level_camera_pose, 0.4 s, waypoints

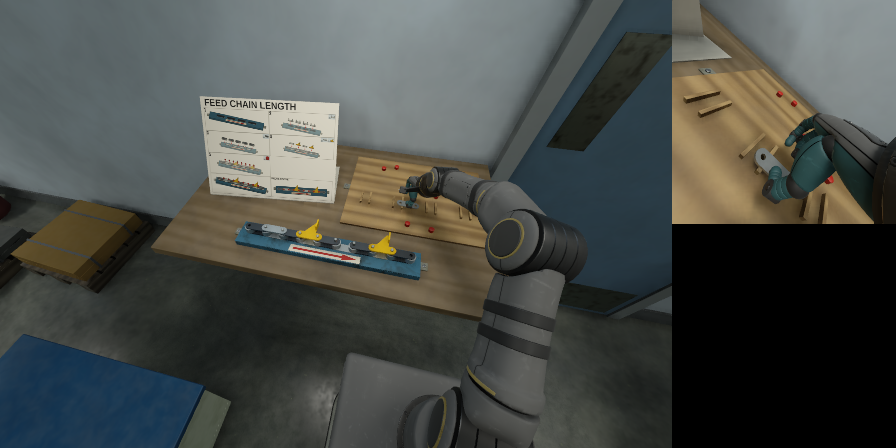R 222 607 606, -17 98 6, 10 -4 99, 20, tips 14 16 91, 14 62 92, 5 36 62. Base. Head 13 50. Camera 1504, 0 77 64, 100 0 0
R556652402483598506510496599020t500500500i500500500m500500500 B500500500 E500500

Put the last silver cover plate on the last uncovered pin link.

R555658401482598505510497599021
